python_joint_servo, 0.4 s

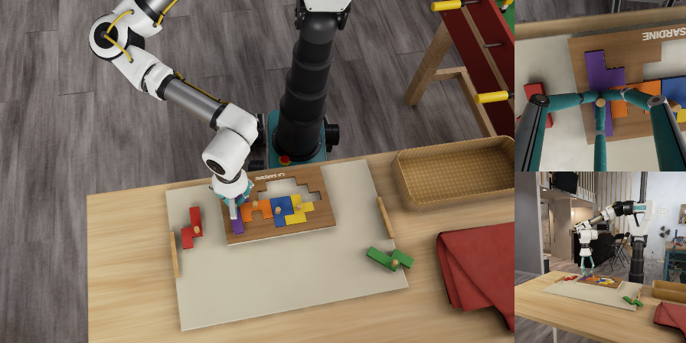R joints 43 53 -66 115 62 -86 -6, 467 -235 52, -3 5 -100, 45 89 3, 8, tips 0 -9 199, 8 5 199, -10 6 199. Torso joints 452. Base. Camera 960 -214 1199, -46 3 -89, 1 100 3
arm.servo_j([0.747, 0.927, -1.158, 2.014, 1.075, -1.493, -0.106])
arm.gripper.move(0.008)
arm.move_thumb(0.000, -0.009, 0.199)
arm.move_index(0.008, 0.005, 0.199)
arm.move_middle(-0.010, 0.006, 0.199)
torso.move(0.452)
base.move(0.000, 0.000, 0.000)

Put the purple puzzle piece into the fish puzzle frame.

arm.servo_j([0.763, 0.934, -1.146, 2.035, 1.096, -1.518, -0.098])
arm.gripper.move(0.016)
arm.move_thumb(0.000, 0.009, 0.192)
arm.move_index(-0.017, -0.008, 0.187)
arm.move_middle(0.014, -0.010, 0.187)
